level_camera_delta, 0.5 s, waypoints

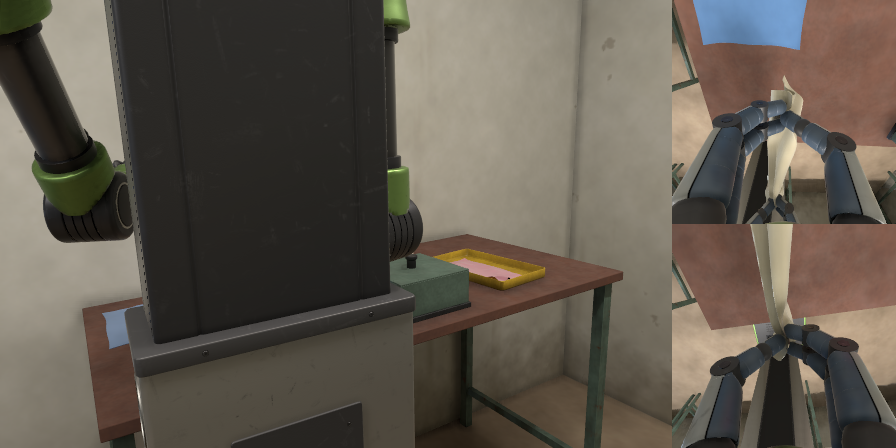R -224 240 900, 1 100 0, 90 -1 44, 0, tips 0 -7 142, 12 8 144, -12 8 145. L -309 241 1072, -1 100 -1, 90 2 44, 0, tips 0 5 142, 12 -6 144, -12 -5 144. Base. Camera 474, -1 20 98, 100 4 0

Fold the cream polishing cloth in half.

R570568535500500500500t500519489i500486494m500482491 L570568534501500500501t500483490i500515493m500514493 B500500500
